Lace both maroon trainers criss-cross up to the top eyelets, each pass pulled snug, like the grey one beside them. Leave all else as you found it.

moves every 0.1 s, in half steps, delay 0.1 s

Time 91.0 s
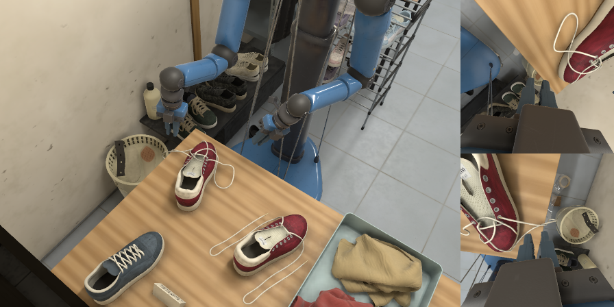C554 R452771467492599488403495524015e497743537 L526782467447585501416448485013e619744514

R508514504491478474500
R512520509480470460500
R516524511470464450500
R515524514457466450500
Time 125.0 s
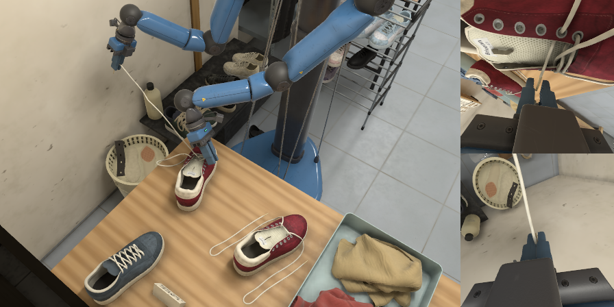C554 R391762540461591486440463429005e486743557 L488782444540575447539538584013e542723489

L488500507511500504500
L472502513524500512500
L464506512522506519500
L467512510511514522500
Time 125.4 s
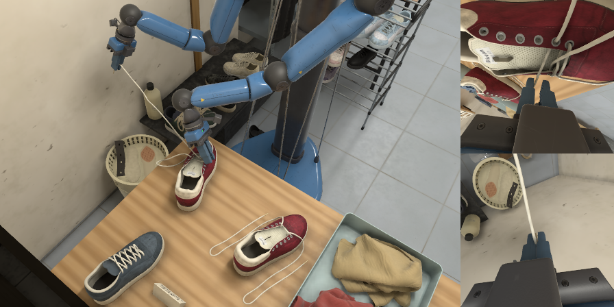C554 R391762540461591486440463429005e486743557 L484782445535582455537531587013e541722488

L473514508505516524500
L478512507504514525500
L482506506504514525500
L486502505504514525500
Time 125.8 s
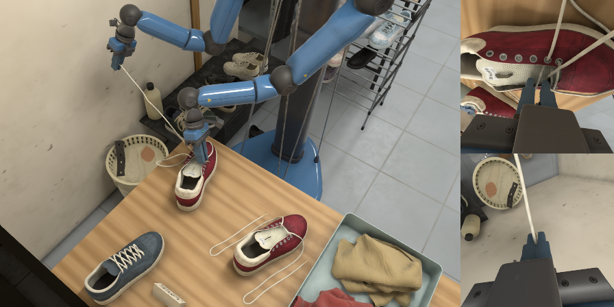C554 R391762540461591486440463429005e486743557 L478785447512589457542535584013e549729490

L492502503503508518500
L498500501500502507500
hold
hold
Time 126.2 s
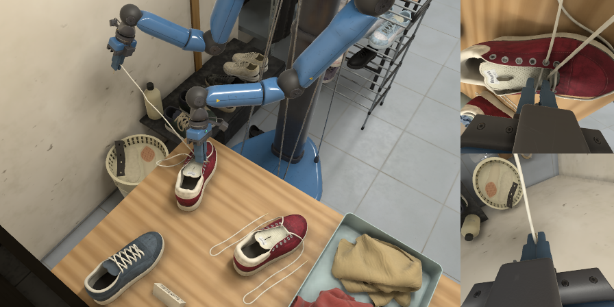C554 R391762540461591486440463429005e486743557 L477785448503590457542537583013e553732490

L500500500
hold
hold
L503498498500508493500
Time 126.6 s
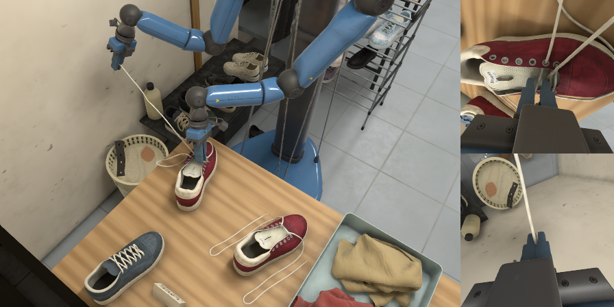C554 R391762540461591486440463429005e486743557 L477785448504590457542537583013e553732490

L505498496500514487500
L505500496501514484500
L503502498501512484500
L502500499500508490500
